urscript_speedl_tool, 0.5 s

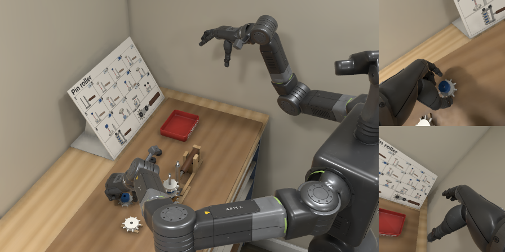R 98 769 1322, -30 92 24, -72 -38 57, 96, tips 15 -12 123, 21 106 124, 4 106 125, -13 107 122, -28 104 102. L -196 1062 923, 6 99 14, 92 0 -39, 41, tips 16 -8 124, 15 -85 126, 7 -44 70, -10 -40 63, -22 -40 57. Base. Camera 1100, 1 64 77, 100 -1 0

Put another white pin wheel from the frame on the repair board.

speedl(in_tool([0.000, 0.000, 0.000, 0.00, 0.00, 0.00]), a=5) # right
rq_move(0) # right
set_thumb([0.000, 0.000, 0.000]) # right
set_index([0.000, 0.000, 0.000]) # right
set_middle([0.000, 0.000, 0.000]) # right
set_ring([0.000, 0.000, 0.000]) # right
set_little([0.000, 0.000, 0.000]) # right
speedl(in_tool([0.003, 0.000, -0.020, 0.00, 0.00, 0.00]), a=5) # left
rq_move(143) # left
set_thumb([-0.002, -0.001, 0.000]) # left
set_index([0.000, 0.000, 0.000]) # left
set_middle([0.000, 0.000, 0.002]) # left
set_ring([0.000, 0.000, 0.004]) # left
set_little([0.001, 0.001, 0.004]) # left
set_base([0.000, 0.000, 0.000])
